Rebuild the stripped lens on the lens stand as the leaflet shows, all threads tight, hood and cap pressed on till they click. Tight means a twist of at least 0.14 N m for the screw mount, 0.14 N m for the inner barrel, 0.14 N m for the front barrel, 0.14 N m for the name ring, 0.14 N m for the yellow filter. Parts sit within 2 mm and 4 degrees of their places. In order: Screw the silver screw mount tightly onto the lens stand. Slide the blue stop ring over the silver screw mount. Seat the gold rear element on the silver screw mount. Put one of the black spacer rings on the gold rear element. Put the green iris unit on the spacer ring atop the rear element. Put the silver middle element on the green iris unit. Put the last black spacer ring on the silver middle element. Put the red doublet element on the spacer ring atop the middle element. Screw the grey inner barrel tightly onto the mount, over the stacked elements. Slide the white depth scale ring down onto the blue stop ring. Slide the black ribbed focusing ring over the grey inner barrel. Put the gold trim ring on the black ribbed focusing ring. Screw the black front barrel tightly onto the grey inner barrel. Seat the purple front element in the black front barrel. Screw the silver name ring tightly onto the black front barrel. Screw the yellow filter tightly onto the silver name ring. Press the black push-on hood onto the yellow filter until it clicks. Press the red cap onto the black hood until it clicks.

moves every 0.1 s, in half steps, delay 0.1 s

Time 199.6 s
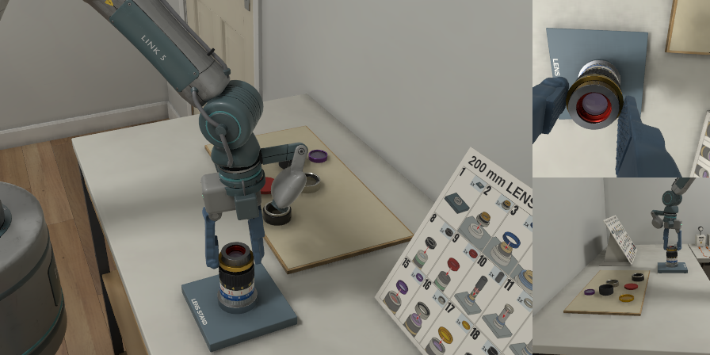C532 R494662450510599501598489516055e417535463

R498506501
hold
hold
R498498501502500499510
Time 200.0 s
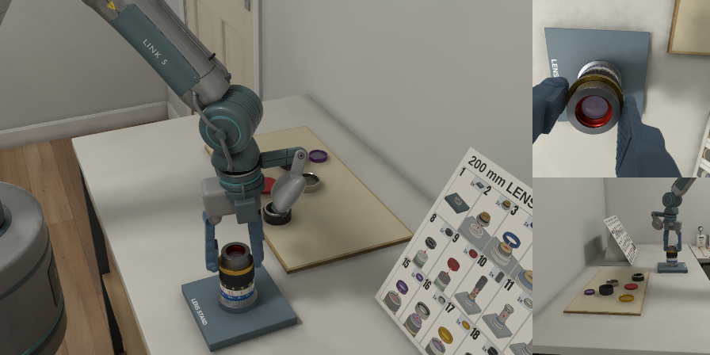C532 R494664450511599501598489515055e418536463

R498498501502500499511
hold
R498496501
R498496501
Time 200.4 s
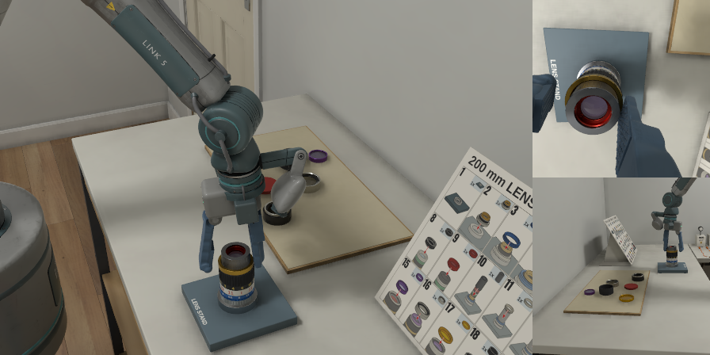C532 R494664450511599502598489515066e418536463

R498494501
R498482501
R500464503499498498500
R501444510499490498500
R500434524500478500500
